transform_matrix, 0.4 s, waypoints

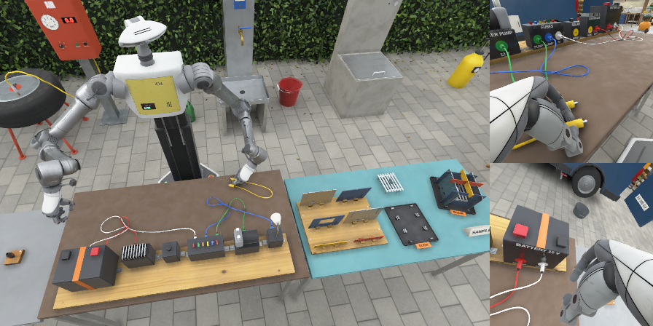R 598 -403 1075, -15 8 -99, 88 -45 -17, 12, tips 16 31 122, 18 70 124, 7 47 80, -11 43 71. L 349 356 805, -23 -49 -84, -91 42 0, 0, tips 18 -38 121, 19 -60 122, 7 -47 69, -11 -45 61. Base. Camera 1229 276 2114, -60 10 -79, 16 99 1
right matrix: 0.454 0.878 -0.153 0.598 0.891 -0.447 0.077 -0.403 -0.001 -0.171 -0.985 1.075; gripper: 0.012; thumb: 0.016 0.031 0.122; index: 0.018 0.070 0.124; middle: 0.007 0.047 0.080; ring: -0.011 0.043 0.071
left matrix: -0.348 -0.909 -0.228 0.349 -0.765 0.416 -0.491 0.356 0.542 0.004 -0.841 0.805; gripper: 0.000; thumb: 0.018 -0.038 0.121; index: 0.019 -0.060 0.122; middle: 0.007 -0.047 0.069; ring: -0.011 -0.045 0.061
base: 0.000 0.000 0.000

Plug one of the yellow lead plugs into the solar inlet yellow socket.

right matrix: 0.454 0.878 -0.153 0.597 0.891 -0.447 0.077 -0.403 -0.001 -0.171 -0.985 1.075; middle: 0.006 0.047 0.080
left matrix: -0.174 -0.967 -0.185 0.376 -0.823 0.246 -0.513 0.324 0.541 0.064 -0.838 0.861; thumb: 0.019 -0.053 0.115; index: 0.022 -0.047 0.115; middle: 0.007 -0.049 0.066; ring: -0.012 -0.047 0.058
